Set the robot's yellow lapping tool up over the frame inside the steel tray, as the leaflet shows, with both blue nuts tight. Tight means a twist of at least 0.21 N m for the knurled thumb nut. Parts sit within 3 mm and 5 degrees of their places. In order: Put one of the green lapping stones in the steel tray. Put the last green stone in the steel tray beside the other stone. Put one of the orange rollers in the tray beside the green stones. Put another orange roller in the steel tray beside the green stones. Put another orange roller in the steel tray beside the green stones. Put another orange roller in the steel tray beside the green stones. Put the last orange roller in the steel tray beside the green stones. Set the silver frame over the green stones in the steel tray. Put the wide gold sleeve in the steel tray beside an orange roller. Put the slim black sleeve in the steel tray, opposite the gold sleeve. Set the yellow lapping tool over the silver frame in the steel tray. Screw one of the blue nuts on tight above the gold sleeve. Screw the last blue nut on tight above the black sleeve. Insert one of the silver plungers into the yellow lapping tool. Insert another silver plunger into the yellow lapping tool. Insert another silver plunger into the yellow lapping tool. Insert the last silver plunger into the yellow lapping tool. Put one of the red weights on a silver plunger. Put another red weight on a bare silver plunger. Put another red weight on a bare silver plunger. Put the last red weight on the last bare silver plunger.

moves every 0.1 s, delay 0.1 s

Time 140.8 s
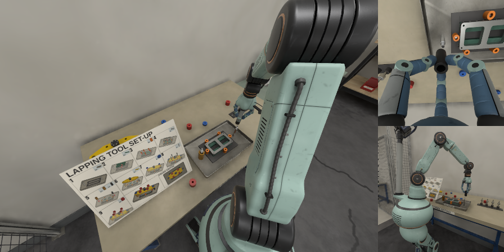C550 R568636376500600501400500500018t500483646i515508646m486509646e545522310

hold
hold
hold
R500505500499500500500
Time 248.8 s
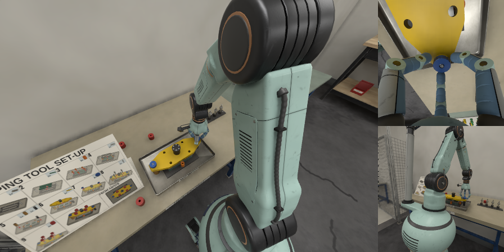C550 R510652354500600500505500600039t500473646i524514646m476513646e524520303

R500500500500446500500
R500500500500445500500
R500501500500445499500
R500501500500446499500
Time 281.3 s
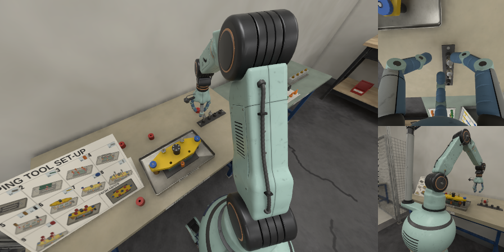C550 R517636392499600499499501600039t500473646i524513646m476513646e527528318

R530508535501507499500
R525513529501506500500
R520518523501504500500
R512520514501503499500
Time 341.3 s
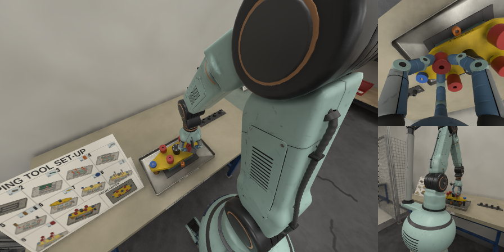C550 R500645337499600500408499539027t500480647i518511646m480511646e526514288

hold
Rt500510496i487494494m513492494
Rt500503498i496498498m505497498
Rt500499500i501500500m499500500
Rt500497500i503502500m497501500
Rt500495500i504503500m496502500
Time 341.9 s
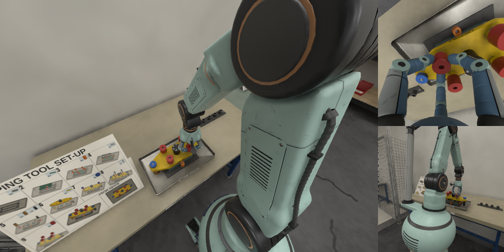C550 R500645337498600500408499539030t500478647i519511647m479512647e525514289

R500501500t500490500i508505500m492505500
Rt500492500i506504500m494504500
Rt500495500i504502500m497502500
Rt500499500
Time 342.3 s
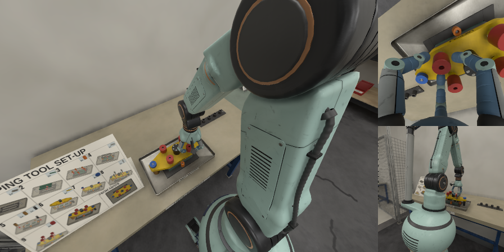C550 R500645337499600500408499539046t500469647i526515646m473516647e525514289

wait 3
R500491500
R500482500
R501475499
R501472499
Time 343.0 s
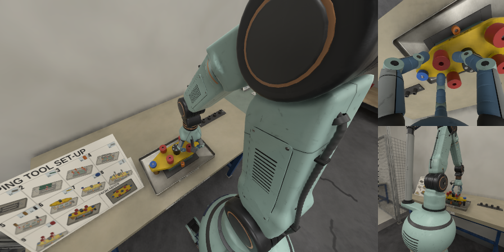C550 R500642337498600500408499539046t500469647i527515646m473516647e527513286

R500471500
R500473500
R500477500
R500482500
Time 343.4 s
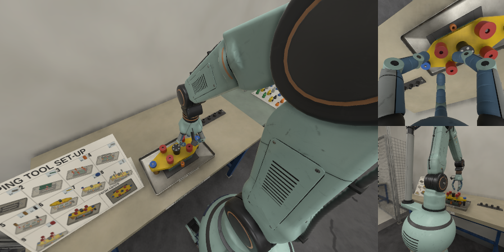C550 R500629337498600500408498539046t500469647i527515646m473515647e532510277

R500490501
hold
hold
hold
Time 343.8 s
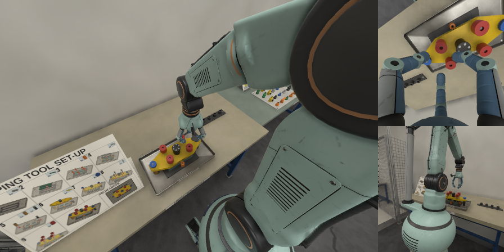C550 R500624337498600500408499539046t500469647i527515646m473515647e533510274

hold
hold
hold
hold
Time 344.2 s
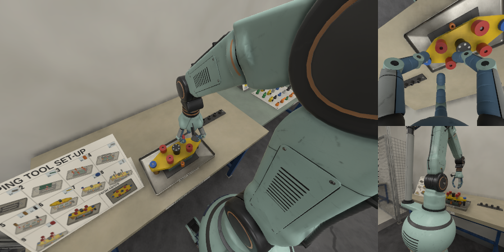C550 R500624337498600500408499539046t500469647i527515646m473515647e533510274

hold
hold
hold
hold
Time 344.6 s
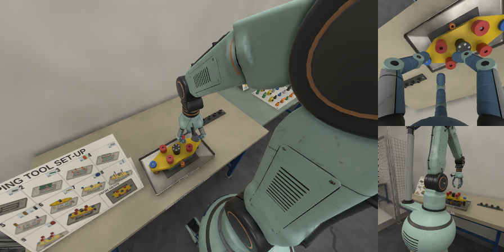C550 R500624337498600500408499539046t500469647i527515646m473515647e533510274

done
